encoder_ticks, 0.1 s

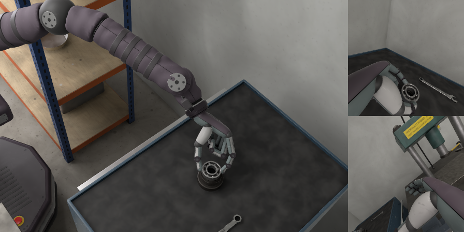R joints 47 -18 34 147 129 44 -75, 478 -89 188, 52 83 -22, 85 -51 7, 114, tips 15 -24 137, 21 109 141, 4 109 141, -13 110 136, -28 111 118. L joints 34 42 12 56 23 24 6, 789 525 58, 55 -55 -62, -71 -70 0, 28, tips 15 -11 140, 15 -70 141, 7 -38 65, -9 -36 57, -23 -36 52. Torso joints 509. Camera 1091 52 1048, -41 41 -81, 65 76 6
2588,1838,2440,3718,3511,2548,1196,114,15,-24,137,21,109,141,4,109,141,-13,110,136,-28,111,118,2430,2528,2181,2689,2311,2323,2116,28,15,-11,140,15,-70,141,7,-38,65,-9,-36,57,-23,-36,52,509

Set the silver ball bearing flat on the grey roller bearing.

2588,1838,2440,3718,3511,2548,1196,114,15,-24,137,21,109,141,4,109,141,-13,110,136,-28,111,118,2432,2531,2183,2688,2312,2321,2113,13,16,-30,137,17,-51,135,7,-38,65,-9,-36,58,-23,-36,52,509
